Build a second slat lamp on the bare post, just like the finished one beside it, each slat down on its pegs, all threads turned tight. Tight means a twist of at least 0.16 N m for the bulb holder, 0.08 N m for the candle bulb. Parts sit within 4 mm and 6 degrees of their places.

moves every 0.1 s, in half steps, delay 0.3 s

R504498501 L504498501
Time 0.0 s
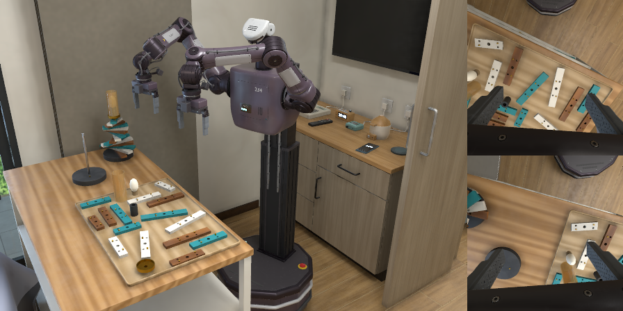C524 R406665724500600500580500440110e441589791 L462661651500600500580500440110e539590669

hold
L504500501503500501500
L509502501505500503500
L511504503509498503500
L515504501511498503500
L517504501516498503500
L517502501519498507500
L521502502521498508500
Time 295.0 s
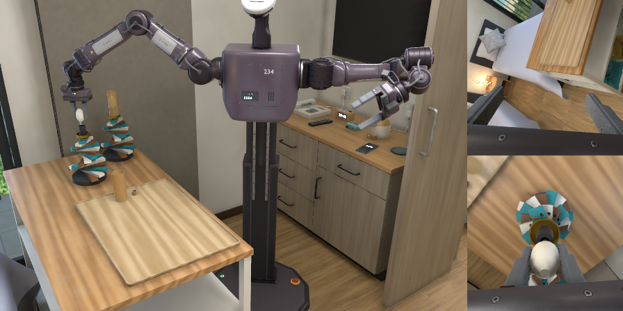C524 R336670714500600500401500513034e412568701 L597626589414551490539576551110e658610670

hold
R503498501
hold
hold
hold
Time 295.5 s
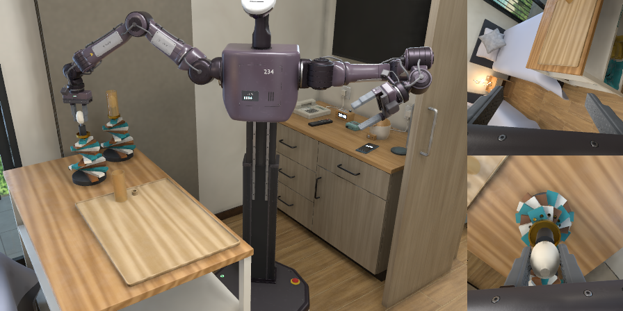C524 R336672714500600500401500513034e411569701 L597626589414551490539576551110e658610670

R503498503
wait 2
R503502501
R503506501500508500500
R503504503500544500500
R503502503500584500500
R503502503499602498500
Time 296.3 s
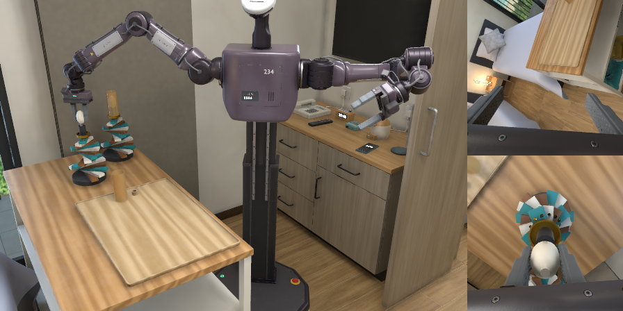C524 R336672714500600500401500513035e411569701 L597626589414551490539576551110e658610670

R503502503500604500500
R503502503500604500500e500518532
R503502503498606501500
R503502503498606501500
R503502503499604498500
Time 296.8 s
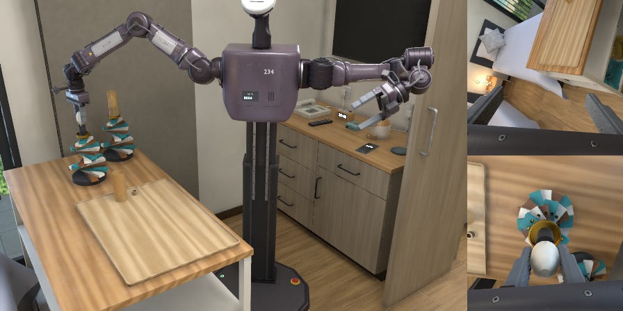C524 R336673714500600500435500576034e411571706 L597627589414551490539576551110e658610670

R503502503499604498500
R503502503500606500500
R503502503500606500500
R503502503500604500500
R503502503500604500500
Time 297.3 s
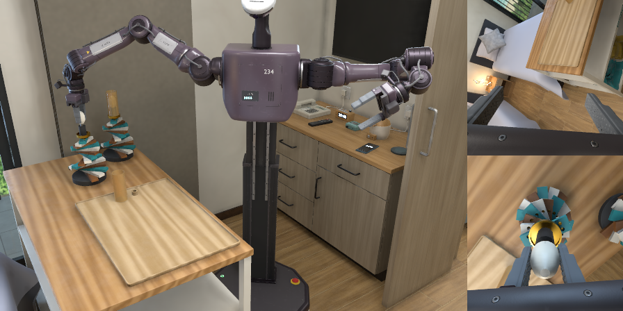C524 R336673714500600500529500596034e411577713 L597627589414551490539576551110e658610670

R503502503500604500500
R504502505500606500500
R504502505497606499500e497522511
R504502505497604499500e501506504
R506502505500604500500e501500502
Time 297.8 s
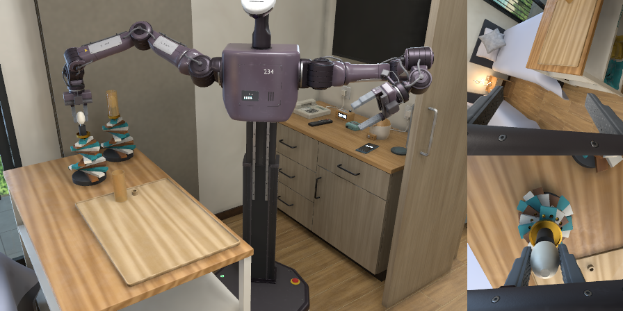C524 R336673714500600500596500527034e410584718 L597626589414551490539576551110e658610670

R506502505502606499500e501502502
R505502503499606498500e498504501
R505502503499604498500e497502497
R505502503499604498500e501498497
R505500503500606500500e500500500
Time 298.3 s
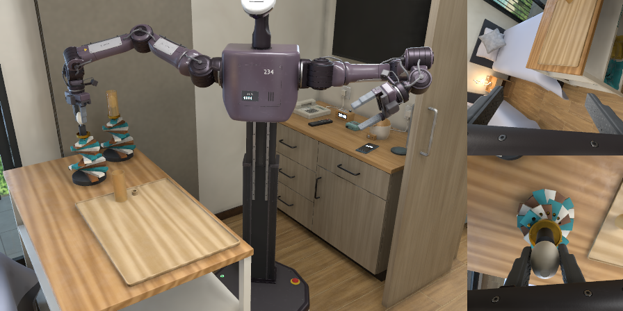C524 R336673714500600500574500433034e410586720 L597626589414551490539576551110e658610670

R505500503500606500500e499504503
R505500503499604498500e498506501
R505500503499604498500
R505500503500604500500
R505500503500598500500
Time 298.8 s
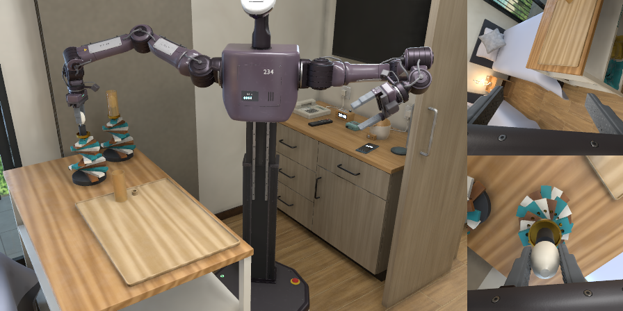C524 R336673714500600500483500401034e409586720 L597626589414551490539576551110e658610670

R505500503500560500500
R505500503500520500500
hold
hold
R504500501500500500510
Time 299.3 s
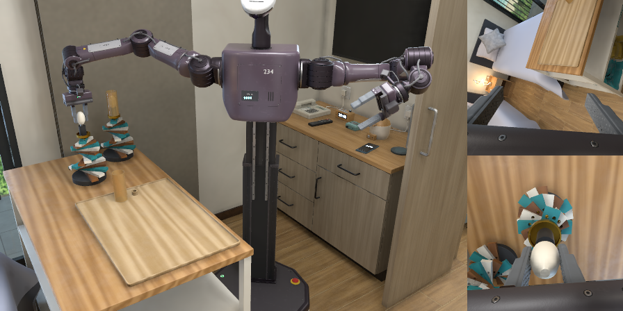C524 R336673714500600500415500448034e409591722 L597626589414551490539576551110e658610670

hold
hold
hold
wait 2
R501498504500476500500
R501498504500432500500
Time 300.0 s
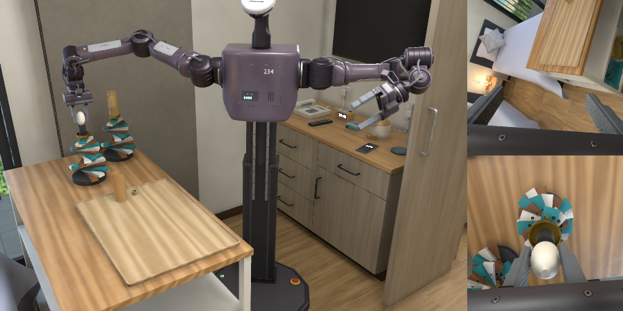C524 R336674714500600500414500450044e409591722 L597626589414551490539576551110e658610670

R501500504500404500500e505472490
R503498503500396500500
R503498501500396500500
R501498502498394501500
R501498502498394501500
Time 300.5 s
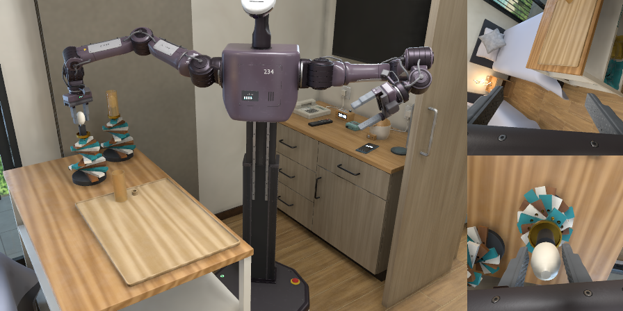C524 R336674714500600500444500417044e409588720 L597626589414551490539576551110e658610670

R503498503500396500500
R503500503501396502500
R501498504501396502500
R501498504500396500500
R503498501500394500500e502474474
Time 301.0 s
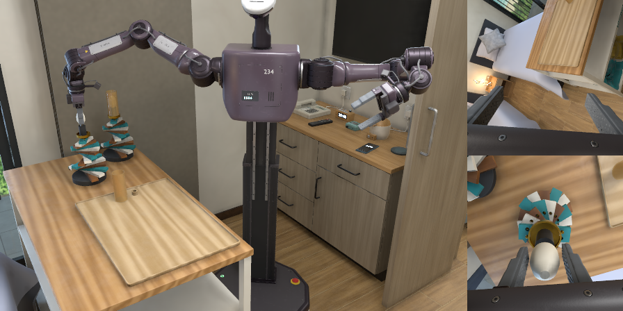C524 R336674714500600500540500409044e410581716 L597626589414551490539576551110e658610670

R501498502500394500500
R501498502500396500500
R501498504499396503500
R503498503499396503500
R503498503500396500500
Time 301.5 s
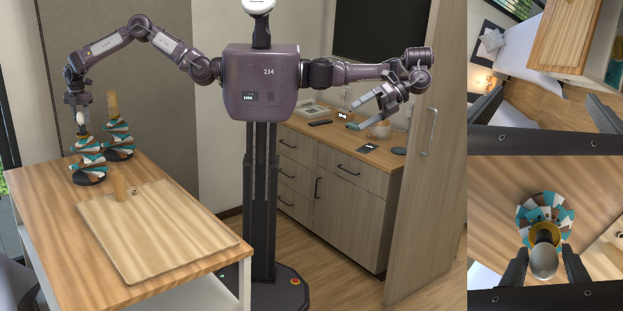C524 R336673714500600500599500487044e411574710 L597626589414551490539576551110e658610670

R501498502500396500500
R500500500498396501500
R501500502500396500500
R501498502501396502500
R503498503498396501500
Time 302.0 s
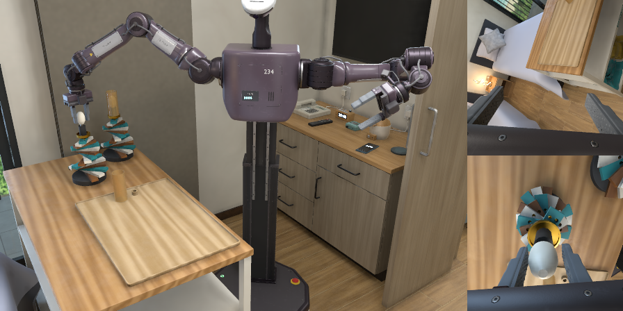C524 R336673714500600500564500577044e411570704 L597626589414551490539576551110e658610670

R503498503498396501500
R501498502500396500500
R503500501500394500500
R503500501498394501500
R501498502498396501500
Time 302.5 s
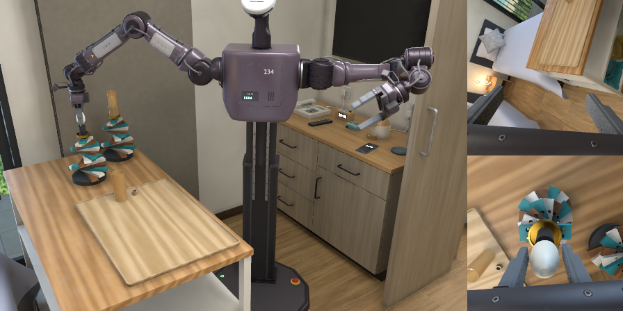C524 R336673714500600500469500595044e410569697 L597626589414551490539576551110e658610670

R501498502499396503500
R503498501501396502500
R503498501500396500500
R501498502500396500500
R501500502500396500500
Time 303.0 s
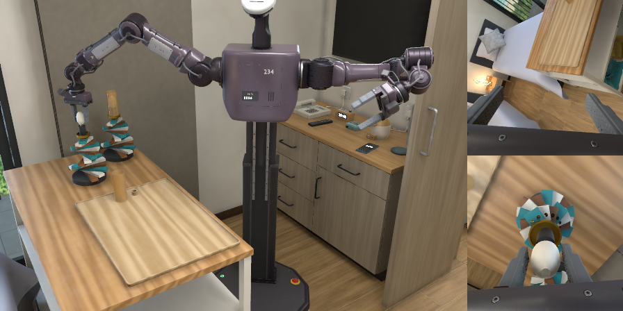C524 R336673714500600500403500523044e407572690 L597626589414551490539576551110e658610670

R503500503500396500500
R503498503498396501500
R503498501498420501500
R503498501500462500500
hold
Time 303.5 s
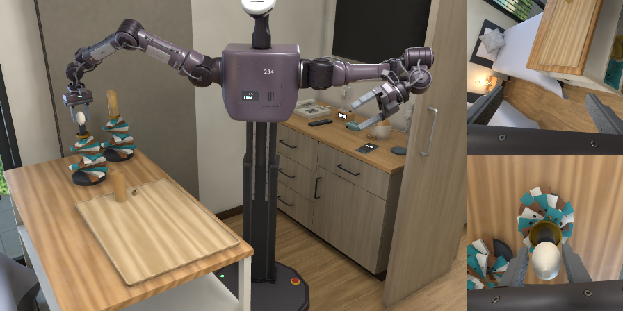C524 R336673714500600500429500430044e404577683 L597626589414551490539576551110e658610670

hold
hold
R501498504500502500497
hold
hold
hold
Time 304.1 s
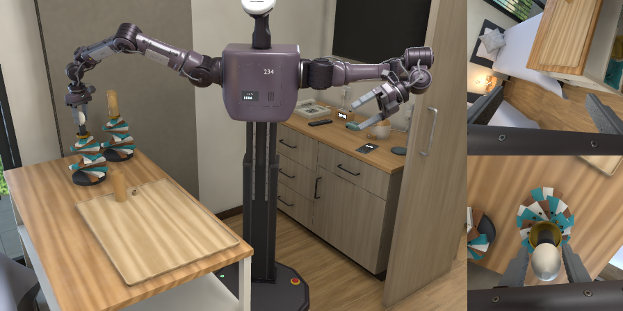C524 R336673714500600500459500409044e403579682 L597626589414551490539576551110e658610670

R503498501500500500497
hold
R501498502500500500497
hold
R503500503500500500497
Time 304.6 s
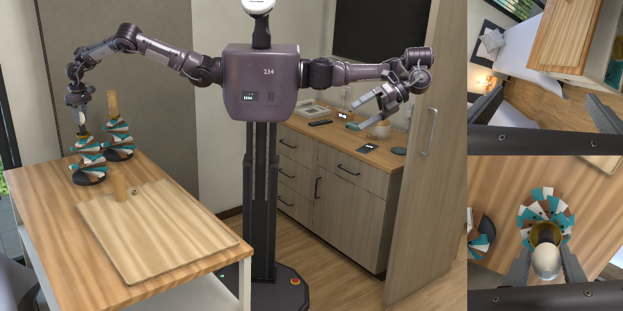C524 R336673714500600500459500409038e403579682 L597626589414551490539576551110e658610670

hold
R503500503500500500497
hold
R503500503500524500500
R501500504500566500497
R501500504500594500500
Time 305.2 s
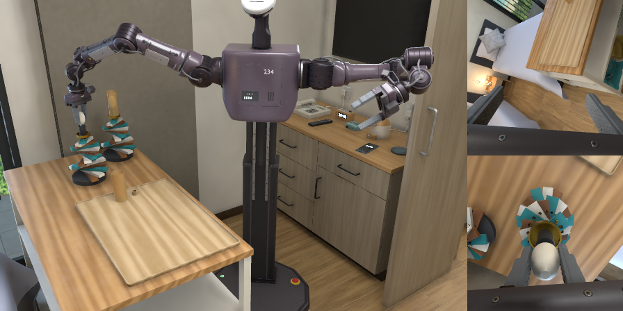C524 R336673714500600500459500409034e403579682 L597626589414551490539576551110e658610671

R501500504500604500500
R501500504500604500500
R504500505500604500500
R504500505500604500500
R504500505500604500500
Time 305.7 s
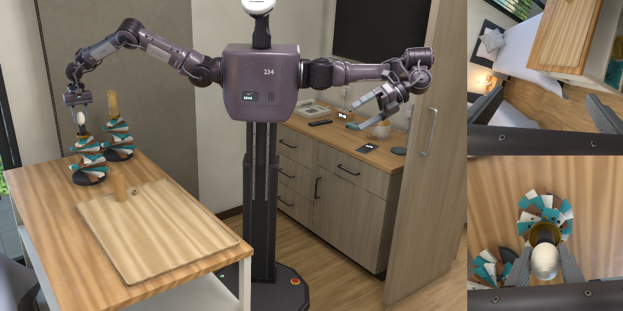C524 R336673713500600500408500460034e405576685 L597627589414551490539576552110e658610671

R504500505498604501500
R504500505498604501500
R506500505500604500500
R506500506499604498500
R506500505499604498500
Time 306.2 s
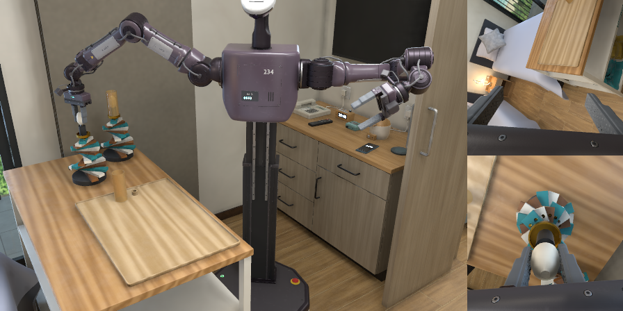C524 R336673714500600500417500556034e408571691 L597626589414551490539576551110e658610671

R506500505500606500500
R506500505500604500500
R508500504499604498500
R508500504499604498500
R508500504500604500500
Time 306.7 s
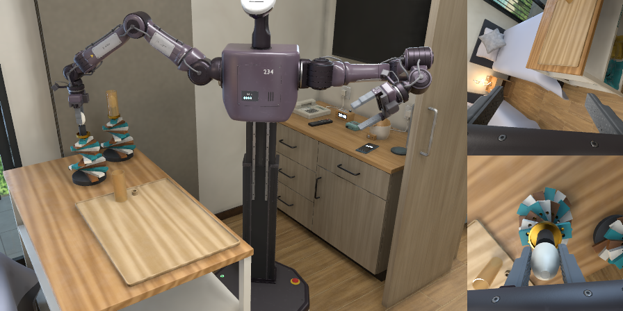C524 R336674714499600500503500600034e410569698 L597626589414551490539576551110e658610671

R507500502500604500500
R507500502500604500500e500510519
R507500502499604498500
R504500501499604498500
R504500501500604500500
